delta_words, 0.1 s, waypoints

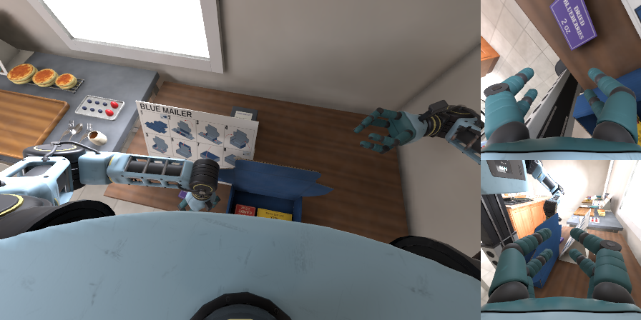R 325 397 253, -99 4 -12, -12 0 99, 26, tips 19 -21 131, 19 21 131, -19 21 131, -19 -21 131. L -142 627 102, -25 95 -18, 77 31 56, 76, tips 19 46 131, 19 -46 131, -19 -46 131, -19 46 131. Base. Head 6 66. Camera 1519, 0 91 41, 100 0 0

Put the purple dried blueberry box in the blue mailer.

R tipaway 0 open 1t500500500i500500500m500500500r500500500 L left 34 down 17 away 42 tipaway 10 ccw 21 tipright 5 open 1t500500500i500500500m500500500r500500500 B501500500 E500497
